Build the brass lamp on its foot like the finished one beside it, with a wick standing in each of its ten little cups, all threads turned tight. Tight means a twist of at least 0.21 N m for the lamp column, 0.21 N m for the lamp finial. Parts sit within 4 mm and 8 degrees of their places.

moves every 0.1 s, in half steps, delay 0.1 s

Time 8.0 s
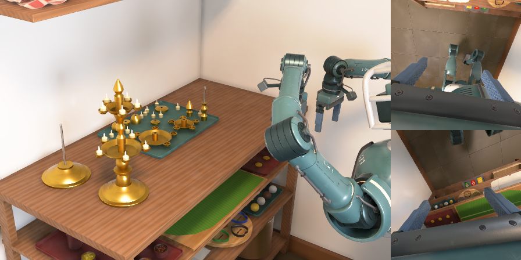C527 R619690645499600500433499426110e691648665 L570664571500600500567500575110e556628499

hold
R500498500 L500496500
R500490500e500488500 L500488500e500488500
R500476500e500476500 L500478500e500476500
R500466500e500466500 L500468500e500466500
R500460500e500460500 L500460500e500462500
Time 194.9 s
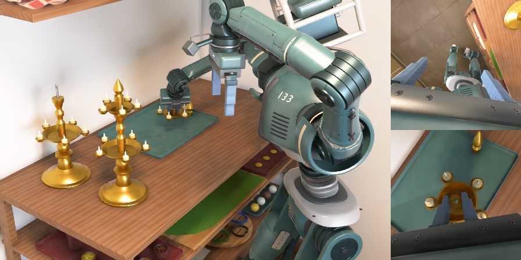C527 R480699693485582556597500525023e550635699 L519614515500600500479500598110e568578461

R449442413500452500500
R446440413500452500500
R445438415500454500500
R442438416500454500500e453490485
R440440417500452500500e452482484 Le499498497
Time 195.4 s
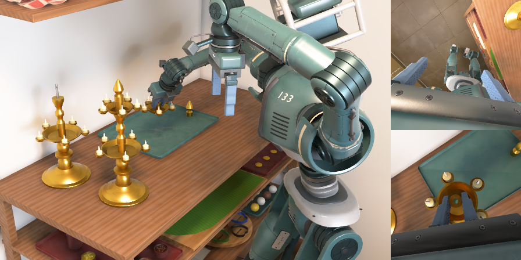C527 R466683669463582544577500564023e539634696 L519614515500600500479500598110e568578461

R436440419499452502500e452480479
R434438422499452502500e450482475
R433440424500452500500e449480473
R429440427500454500500
R428438428499454502500
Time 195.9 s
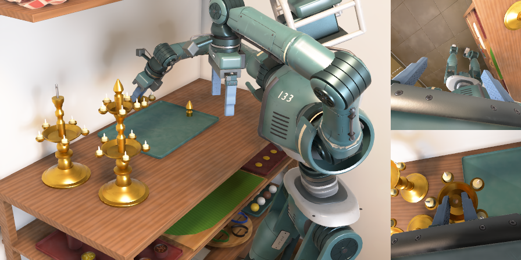C527 R448667648448582524541499591023e525629689 L519614515500600500479500598110e568578461

R427438430499452502500
R425438434499452502500
R422440434499454502500
R424440435499454502500
R424440435500454500500e450470443
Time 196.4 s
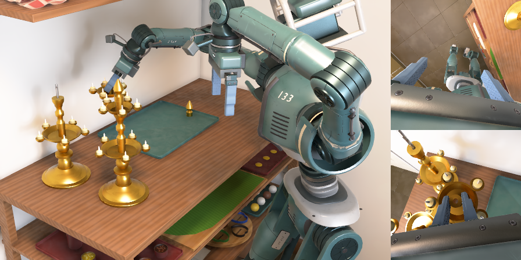C527 R427651629443582499498500600023e511623678 L519614515500600500479500598110e568578461

R425440438502454501500
R430440441501456503500
R446454453499464502500
R463470467499476502500
R481484485
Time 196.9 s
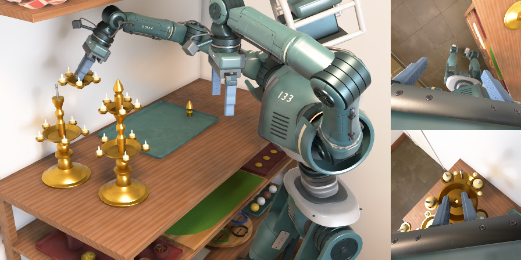C527 R410637614447582477461500592023e500617661 L519614515500600500479500598110e568578461

R495494497500498500500
hold
hold
hold
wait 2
R502500501
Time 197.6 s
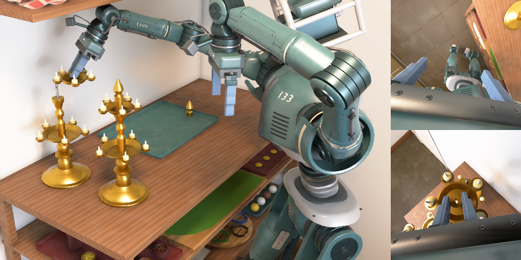C527 R408636613448582476459500591023e499617660 L519614515500600500479500598110e568578461

hold
hold
hold
R477496503500496500500
R455496506500494500500
R441498505500492500500
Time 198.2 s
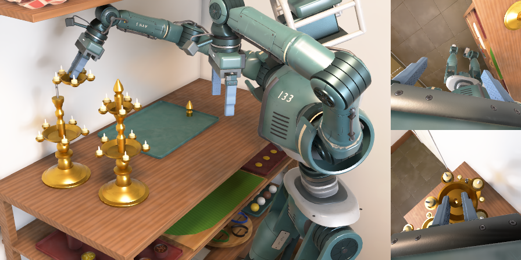C527 R406636614448582476458500591023e498617658 L519614515500600500479500598110e568578461

R440498507499492502500
R456502504
R477510503
R492516502502500501500
R496518502
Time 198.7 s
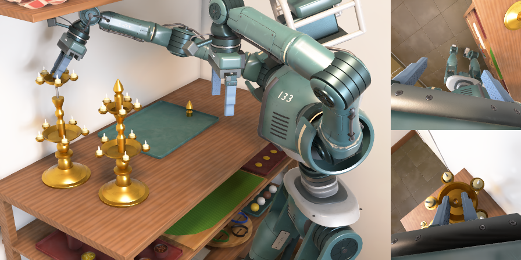C527 R394638615449582473453500588023e492616643 L519614515500600500479500598110e568578461

R500510500
hold
hold
R500498500
R500498500
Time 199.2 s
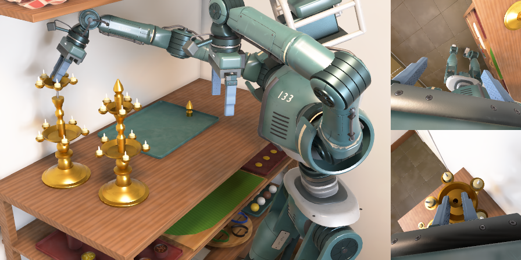C527 R393641616449582473453500588023e492617644 L519614515500600500479500598110e568578461

R501500498
R502510501
R502526501
R500536500
R500536500
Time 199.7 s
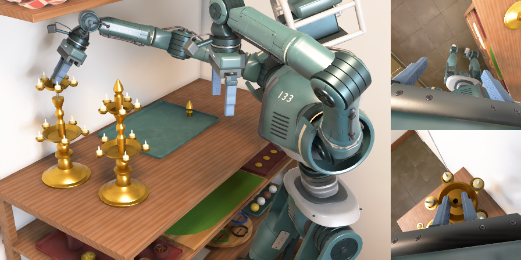C527 R394643615449582473453500588023e492619645 L519614515500600500479500598110e568578461

R500526500
R502516501
R502506501
R500504500500498500511
hold
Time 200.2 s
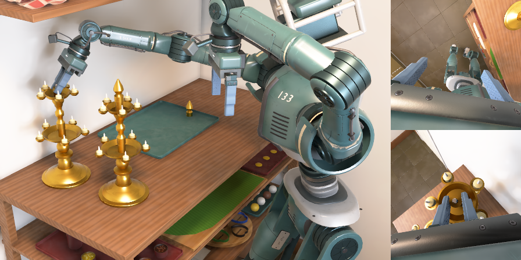C527 R393650616449582473453500588023e492623648 L519614515500600500479500598110e568578461

R501500498500500500500
hold
hold
hold
R512482507
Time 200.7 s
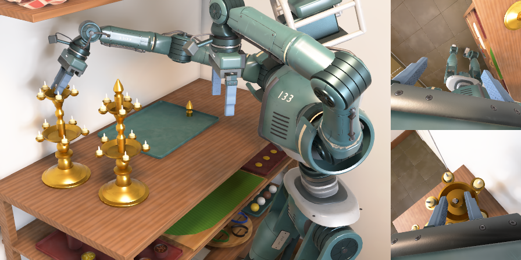C527 R393650615449582473453500588034e492623648 L519614515500600500479500598110e568578461

R527462518500502500506
R544450535
R556452551
R562466568500502500500
R564488577497502501500
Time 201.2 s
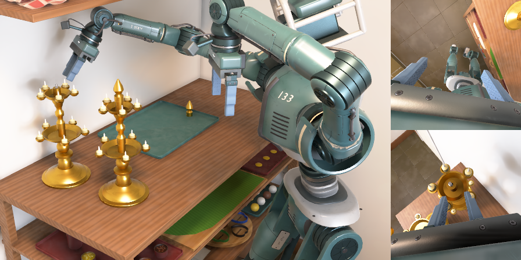C527 R405640626448582474454499589035e501620664 L519614515500600500479500598110e568578461

R562514580497502501500
R562534580499502502500
R560544576499504502500
R559546574
R559546574498502499500
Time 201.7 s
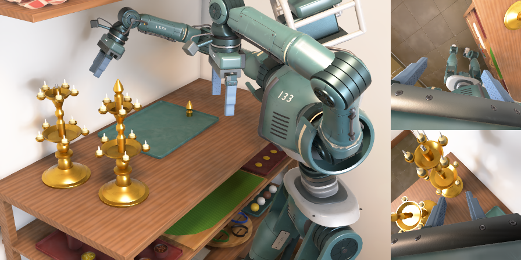C527 R422647647446580475457500590040e519628685 L519614515500600501479500598110e568578461

R559546574497502501500
R561546575499502502500
R561546575499502502500
R558546575499504502500
R558548575
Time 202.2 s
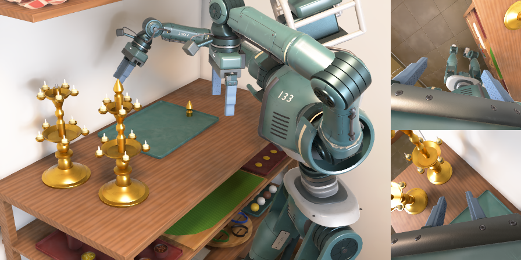C527 R439660668444579475459500591040e541633696 L519614515500600500479500598110e568578461

R559546574499502502500
R561546575499502502500
R561546575499502502500e573510510 Le501500498
R559546574499504502500e567514504
R557546573
